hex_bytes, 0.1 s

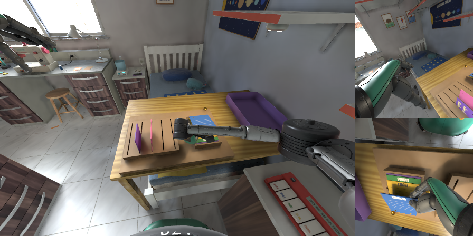R 106 462 402, 45 28 85, -8 96 -27, 0, tips 14 40 123, 24 50 125, 6 52 125, -10 43 56, -22 41 51. L -401 101 376, 41 87 26, -4 30 -95, 96, tips 15 12 123, 21 -106 124, 4 -106 125, -13 -107 122, -28 -104 102. Base. Head -2 41. Camera 557, 0 69 73, 100 0 0

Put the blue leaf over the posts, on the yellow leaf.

7FF808803800800800FFF800800800800800800800800800800800800800800800800800800800800800000800800800800800800800800800800800800800800800800800800800800
